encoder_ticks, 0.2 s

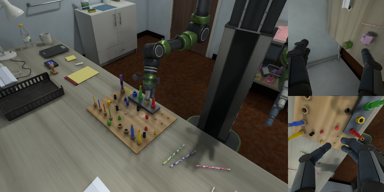R joints 10 -5 102 22 -65 144, 483 -255 171, -3 -1 -100, -92 -39 3, 23, tips 0 -20 146, 12 20 147, -12 20 147. L joints 0 -3 132 0 -110 0, 546 222 405, 86 0 -51, -51 0 -86, 126, tips 0 75 145, 12 -74 147, -12 -74 147. Torso joints 777. Base. Camera 1047 142 775, -60 -46 -65, -60 80 -1
2159,1988,3213,2295,1306,3684,23,0,-20,146,12,20,147,-12,20,147,2051,2018,3551,2049,794,2046,126,0,75,145,12,-74,147,-12,-74,147,777,0,0,2048

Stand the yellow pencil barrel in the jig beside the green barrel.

2106,2085,3103,2257,1349,3750,23,0,-20,146,12,20,147,-12,20,147,2051,2016,3553,2049,794,2046,126,0,75,145,12,-74,147,-12,-74,147,777,0,0,2048
